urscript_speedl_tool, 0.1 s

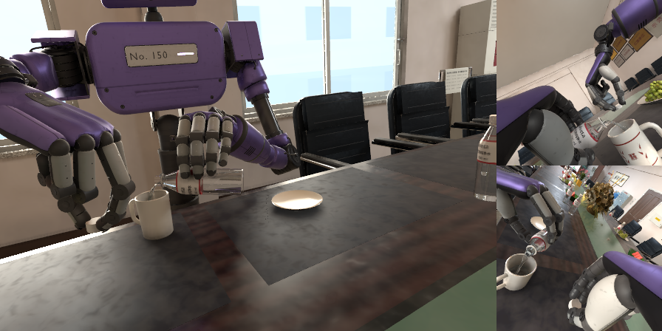R -290 199 493, 0 100 0, 99 0 -12, 21, tips 26 56 217, 41 101 219, 11 105 219, -18 75 98, -39 73 89. L -150 202 683, -2 67 -75, -5 74 67, 53, tips 28 -41 218, 36 -120 219, 7 -120 219, -22 -119 213, -48 -119 191. Camera 334, -2 26 97, 100 9 0

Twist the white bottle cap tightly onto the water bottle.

speedl(in_tool([0.000, 0.000, 0.000, 0.00, 0.00, 0.00]), a=5) # right
rq_move(247) # right
set_thumb([0.000, 0.000, 0.000]) # right
set_index([0.000, 0.000, 0.000]) # right
set_middle([0.000, 0.000, 0.000]) # right
set_ring([0.000, 0.000, 0.000]) # right
set_little([0.000, 0.000, 0.000]) # right
speedl(in_tool([0.000, 0.000, 0.000, 0.00, 0.00, 0.00]), a=5) # left
rq_move(198) # left
set_thumb([0.000, 0.000, 0.000]) # left
set_index([0.000, 0.000, 0.000]) # left
set_middle([0.000, 0.000, 0.000]) # left
set_ring([0.000, 0.000, 0.000]) # left
set_little([0.000, 0.000, 0.000]) # left
